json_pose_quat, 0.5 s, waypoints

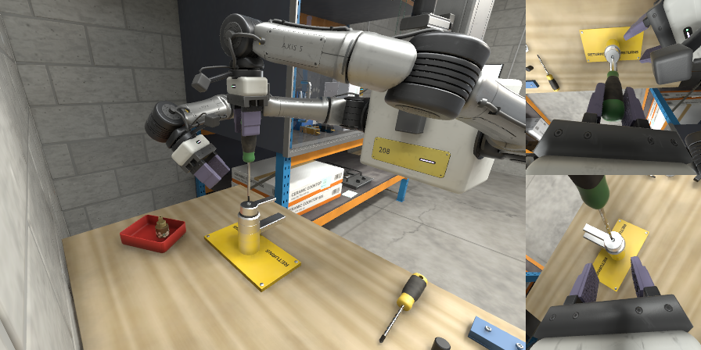R 587 -184 208, -50 50 -71, 71 71 0, 52. L 535 -129 328, -2 -1 -100, -10 -100 1, 28. Base. Camera 804 343 426, -52 -78 -36, -84 55 2
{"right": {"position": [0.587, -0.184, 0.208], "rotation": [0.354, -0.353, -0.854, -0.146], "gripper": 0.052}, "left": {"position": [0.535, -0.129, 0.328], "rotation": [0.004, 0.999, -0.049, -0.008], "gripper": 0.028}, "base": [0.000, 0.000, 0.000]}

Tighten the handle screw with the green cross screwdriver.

{"right": {"position": [0.587, -0.184, 0.209], "rotation": [0.351, -0.351, -0.856, -0.145]}, "left": {"position": [0.534, -0.124, 0.328], "rotation": [0.008, 0.866, 0.499, -0.005], "gripper": 0.000}}
